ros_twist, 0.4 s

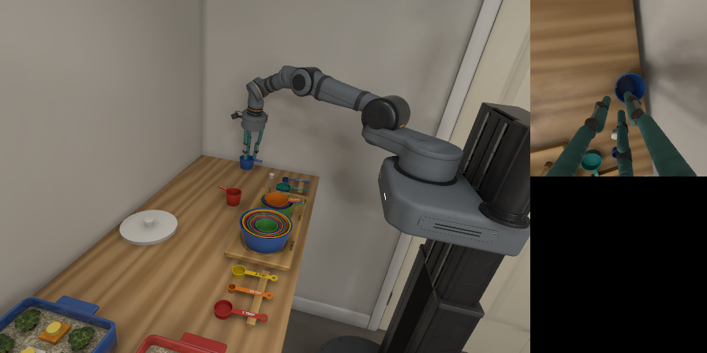R 644 -399 80, 8 -13 -99, 54 -83 16, 32. Base. Camera 315 812 608, 18 -88 -45, -97 -24 9

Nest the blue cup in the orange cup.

twist: {linear: {x: -0.002, y: -0.004, z: -0.028}, angular: {x: 0.00, y: 0.00, z: 0.00}}
gripper: {position: 0.032}
cmd_vel: {linear: {x: 0.000, y: 0.000}, angular: {z: 0.000}}
